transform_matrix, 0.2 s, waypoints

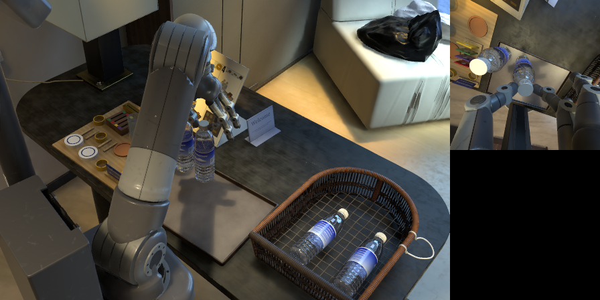R 512 350 1010, 2 -5 -100, 52 -85 5, 25, tips 0 -25 175, 30 95 176, 0 23 178, -30 95 176. Base. Camera -201 -585 1934, 49 57 -66, 77 -64 2
matrix: 0.853 0.521 0.018 0.512 0.522 -0.852 -0.045 0.350 -0.008 0.048 -0.999 1.010; gripper: 0.025; thumb: 0.000 -0.025 0.175; index: 0.030 0.095 0.176; middle: 0.000 0.023 0.178; ring: -0.030 0.095 0.176
base: 0.000 0.000 0.000

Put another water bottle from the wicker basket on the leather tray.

matrix: 0.863 0.504 0.023 0.511 0.505 -0.863 -0.034 0.353 0.003 0.041 -0.999 1.002; gripper: 0.010; thumb: 0.000 -0.013 0.171; middle: 0.000 0.005 0.171
